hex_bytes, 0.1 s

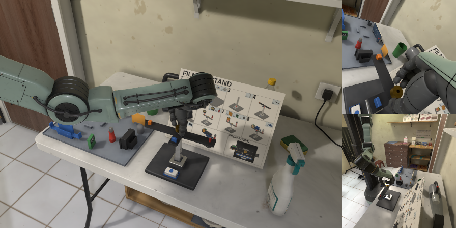R 39 656 767, 0 100 0, -25 0 97, 36, tips 20 29 148, 31 83 150, 8 84 150, -13 48 80. Camera 862, 1 62 79, 100 -2 0

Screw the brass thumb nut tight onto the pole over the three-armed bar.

80480A80E7FC7FF7F4B8F7FE8258008007CC8008007C37FD800800800
